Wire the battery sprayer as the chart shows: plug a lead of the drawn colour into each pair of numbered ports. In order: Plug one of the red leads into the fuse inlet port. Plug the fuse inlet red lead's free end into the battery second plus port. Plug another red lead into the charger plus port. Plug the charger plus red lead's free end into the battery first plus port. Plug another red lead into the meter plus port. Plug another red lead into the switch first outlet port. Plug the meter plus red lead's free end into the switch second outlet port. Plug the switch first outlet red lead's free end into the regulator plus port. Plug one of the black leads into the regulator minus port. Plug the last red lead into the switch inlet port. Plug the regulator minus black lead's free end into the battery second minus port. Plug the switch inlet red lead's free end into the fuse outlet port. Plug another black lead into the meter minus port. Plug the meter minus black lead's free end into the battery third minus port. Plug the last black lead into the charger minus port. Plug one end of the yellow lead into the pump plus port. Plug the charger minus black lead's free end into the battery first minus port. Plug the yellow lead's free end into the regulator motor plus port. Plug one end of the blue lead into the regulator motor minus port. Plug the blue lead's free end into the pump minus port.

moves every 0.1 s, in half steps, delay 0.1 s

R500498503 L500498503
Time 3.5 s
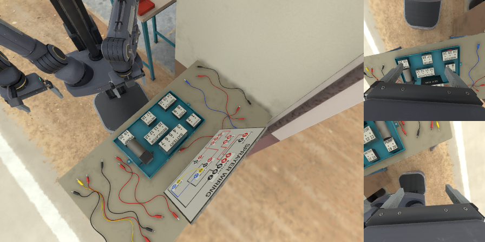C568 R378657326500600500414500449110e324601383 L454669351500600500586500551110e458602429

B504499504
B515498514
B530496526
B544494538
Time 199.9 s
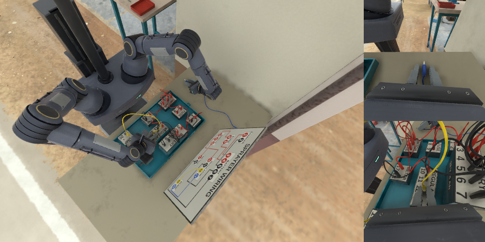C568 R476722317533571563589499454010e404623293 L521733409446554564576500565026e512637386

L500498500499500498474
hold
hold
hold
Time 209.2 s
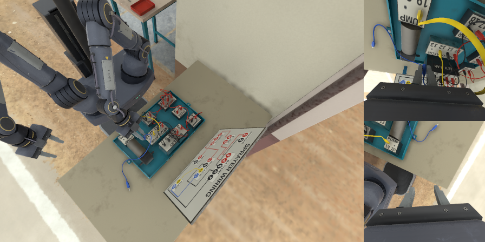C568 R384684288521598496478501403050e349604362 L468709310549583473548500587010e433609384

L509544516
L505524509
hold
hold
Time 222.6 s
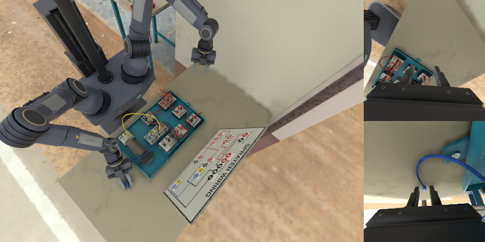C568 R446733255528569433592500539026e394623290 L534689391497598479599500487050e474601441

R498498501500500500474
hold
hold
hold
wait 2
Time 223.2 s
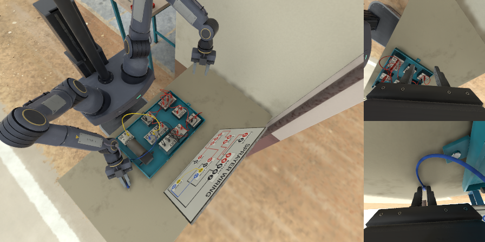C568 R446733255528569433592500539010e394623290 L534689391497598479599500487050e474601441

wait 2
R498484505503502501500
R497466506506504503500
R495452507513506507500
R493448508522510511500
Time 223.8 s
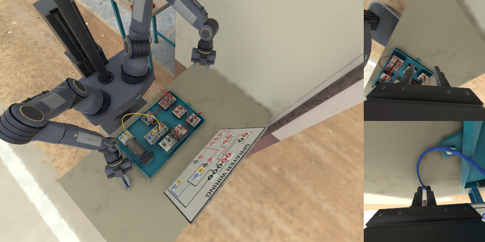C568 R446729256526571435593500537010e392617296 L534689391497598479599500487050e474601441

R495446512528512509500
R498448517527512508500e468468541
R497450520527514508500e460482523
R493450525533514509500
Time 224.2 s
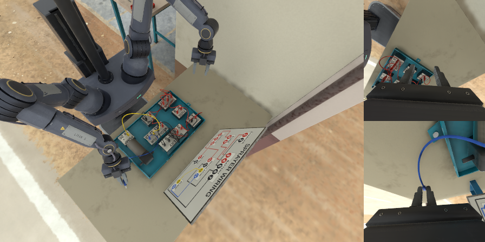C568 R445718259516583447596500529010e386609306 L534689391497598479599500487050e474601441

R493448529535514510500
R494450533534514508500
R493456541536514507500
R491466549536516507500
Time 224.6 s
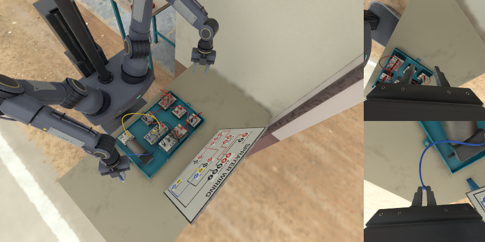C568 R444707264506594468598500519010e381608309 L534689391497598479599500487050e474601441

R490478556535514505500
R490488559534514504500
R488492560534514504500
R490492559533514502500
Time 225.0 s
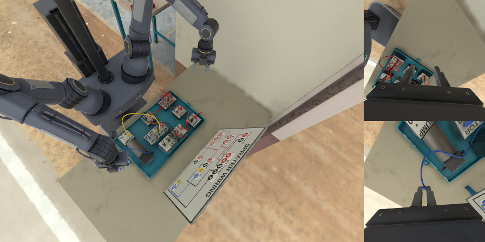C568 R443703276501600493600500509010e379608309 L534689391497598479599500487050e474601441

R490494559535516501500
R488496560535516501500
R489498561535514501500
R489498561536514498500
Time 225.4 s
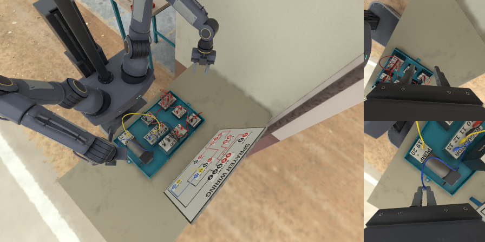C568 R441702288500598517600500498010e378608309 L534689391497598479599500487050e474601441

R489502561535514496500
R488506560535514496500
R490512559535514496500
R492518555534514495500
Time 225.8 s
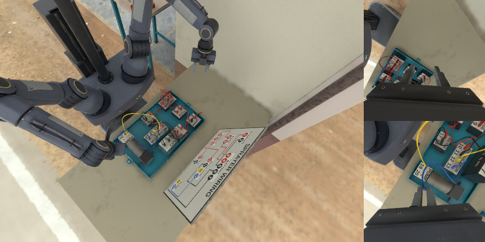C568 R439703301505591542599500487010e376609307 L534689391497598479599500487050e474601441

R493530545531514494500
R493544532525512495500
R495546519517508497500
R496540509
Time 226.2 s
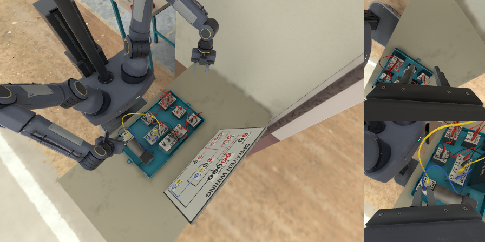C568 R437710309513580559598500478010e377613301 L534689391497598479599500487050e474601441

R498530504502500499500
hold
R498502501
hold
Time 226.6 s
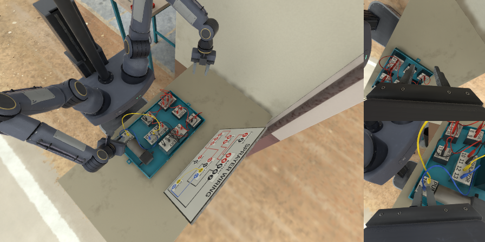C568 R437716310514579560597500478010e378615298 L534689391497598479599500487050e474601441

hold
R498502501
R498506501502500499500
R498508501
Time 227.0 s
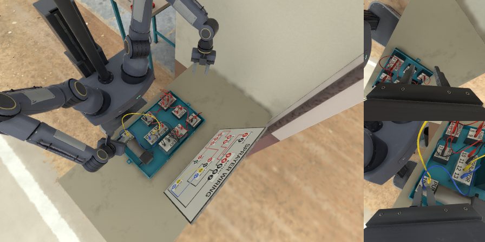C568 R437716310514578561597500478010e378616298 L534689391497598479599500487050e474601441

R498508501
R498508501
R498508501
R498510501
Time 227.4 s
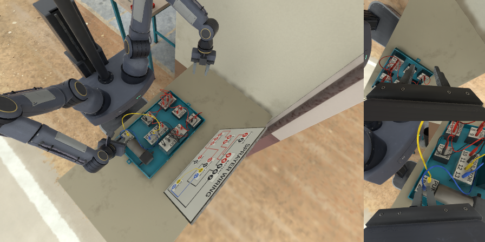C568 R437718310514578561597500478010e378617296 L534689391497598479599500487050e474601441

R498510501
hold
hold
hold
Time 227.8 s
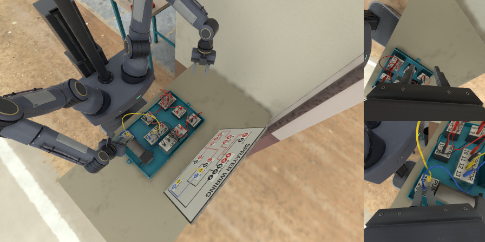C568 R437719310514578561597500478010e379617296 L534689391497598479599500487050e474601441

R499508503
R499518503
R499522503
R499520503
R499520503
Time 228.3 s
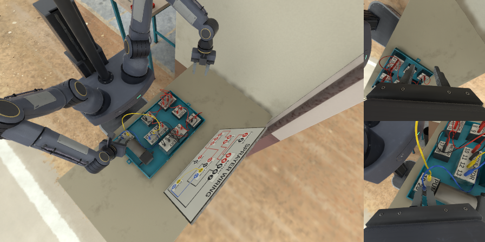C568 R437721310514577562597500478010e379619294 L534689391497598479599500486050e474601441

hold
hold
R499518503
R499510503
R499500503
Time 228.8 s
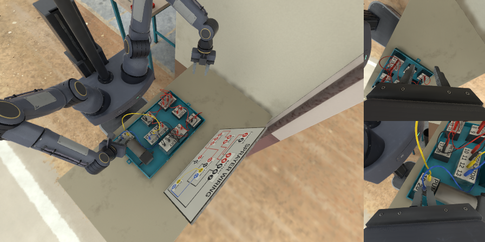C568 R437721310514577562597500478010e379619294 L534690391497598479599500487050e474601441

R499498503 L498498501
hold
hold
hold
R498498501500500500510
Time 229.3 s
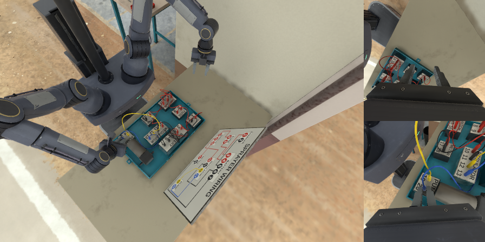C568 R437721310514578561597500478010e379618295 L534689391497598479599500487050e474601441

R498498501500500500507
hold
hold
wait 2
R497492499
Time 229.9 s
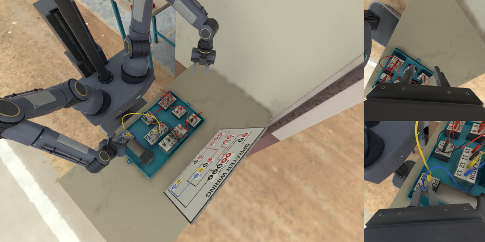C568 R437721310514578561597500478017e379618295 L534689391497598479599500487050e474601441

R497476495
R496456489
R495438482499502498500
R493422476499504498500
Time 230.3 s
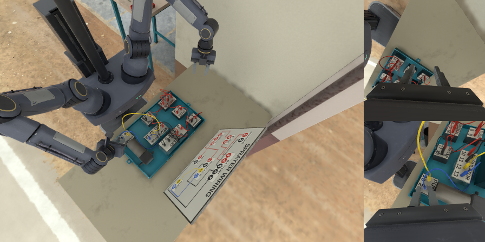C568 R436712307515578560597500477017e376614300 L534690391497598479599500487050e474601441

R490410471500506500500
R489404467500508500500
R487404464500508500500
R481416454501508502540
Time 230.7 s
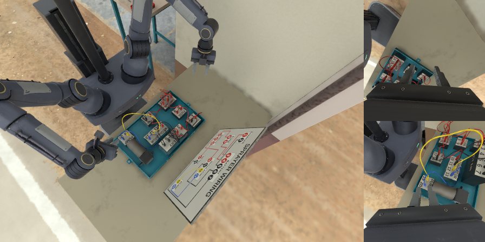C568 R434693300518579559596499472017e371608309 L534689391497598479599500487050e474601441

R476434438501508502540
R472464426500508500540
R471498429500508500540
R475518443500506500537
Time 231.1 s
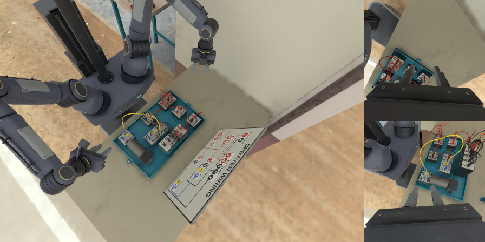C568 R429685286521579558594500466047e370609308 L534690391497598479599500487050e474601441

R483520461
R489514476500502500500
hold
hold
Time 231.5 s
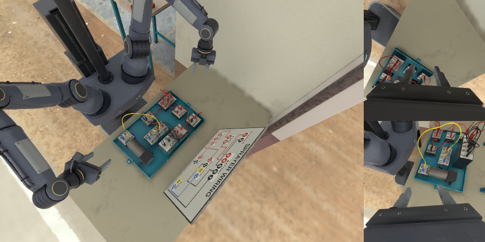C568 R427688280522579558593500464070e371612304 L534689391497598479599500487050e474601441

hold
hold
hold
hold
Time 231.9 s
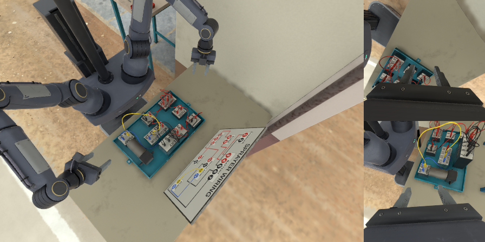C568 R427688280522579558593500464070e371611304 L534689391497598479599500487050e474601441

hold
hold
hold
hold
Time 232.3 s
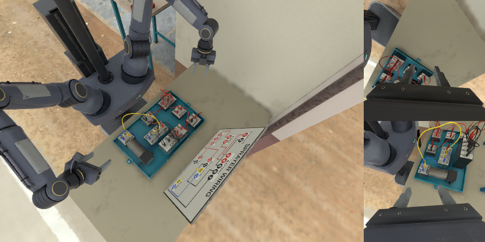C568 R427688280522579557593500464070e371611305 L534689391497598479599500487050e474601441

done
